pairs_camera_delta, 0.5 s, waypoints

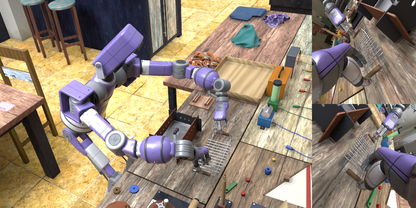R 215 288 1406, 35 83 44, 46 -56 69, 39, tips 15 20 125, 24 73 126, 6 75 125, -10 40 66. L 349 126 1608, 35 83 44, 46 -56 69, 42, tips 15 -18 124, 23 -76 125, 7 -74 125, -10 -40 66. Base. Camera 1153, -8 -80 -60

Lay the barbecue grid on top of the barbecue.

R: position x=+2 y=+26 z=+18 grip=-19 thumb thumb_x=+0 thumb_y=+9 thumb_z=+0 index index_x=+0 index_y=-12 index_z=+0 middle middle_x=+0 middle_y=-10 middle_z=+0 ring ring_x=+0 ring_y=+0 ring_z=+0 | L: position x=+1 y=+25 z=+19 grip=-15 thumb thumb_x=+0 thumb_y=-7 thumb_z=+0 index index_x=+0 index_y=+8 index_z=+0 middle middle_x=+0 middle_y=+10 middle_z=+0 ring ring_x=+0 ring_y=+0 ring_z=+0 | base forward=+0 left=+0 turn_left=+0.0
